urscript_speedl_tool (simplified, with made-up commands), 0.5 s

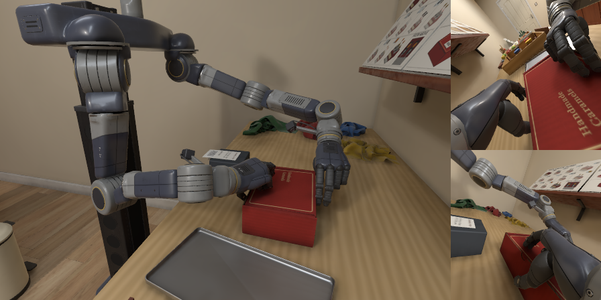R 77 312 588, 28 78 56, 75 -54 38, 67, tips 12 4 125, 24 86 125, 7 88 125, -10 41 66, -21 39 60. L 235 321 546, -7 97 -25, 25 26 93, 53, tips 15 -14 124, 23 -83 125, 6 -83 125, -10 -40 59, -21 -40 54. Base. Camera 378, 0 34 94, 100 1 0

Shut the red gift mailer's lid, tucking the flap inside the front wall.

right: speedl(in_tool([0.001, -0.001, 0.000, 0.00, 0.00, 0.00]), a=5)
right: rq_move(90)
right: set_thumb([0.003, 0.041, 0.005])
right: set_index([0.000, 0.000, 0.000])
right: set_middle([-0.001, -0.004, -0.001])
right: set_ring([-0.002, -0.001, 0.002])
right: set_little([0.000, 0.000, 0.000])
left: speedl(in_tool([0.000, 0.000, 0.000, 0.00, 0.00, 0.00]), a=5)
left: rq_move(87)
left: set_thumb([0.000, 0.006, 0.000])
left: set_index([0.001, -0.005, 0.000])
left: set_middle([0.000, -0.003, 0.000])
left: set_ring([0.001, 0.001, 0.015])
left: set_little([-0.001, 0.002, 0.012])
set_base([0.001, 0.000, 0.000])
